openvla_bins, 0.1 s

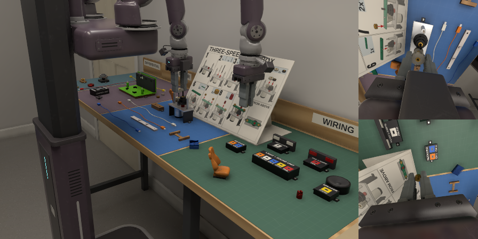R 214 -55 1041, -2 93 36, -81 20 -55, 15. L 0 -123 1269, 0 93 36, -81 21 -54, 30. Base. Camera 464, 1 -93 -36

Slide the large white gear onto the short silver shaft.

128 128 128 128 128 128 0 128 129 128 128 128 128 68 128 128 128
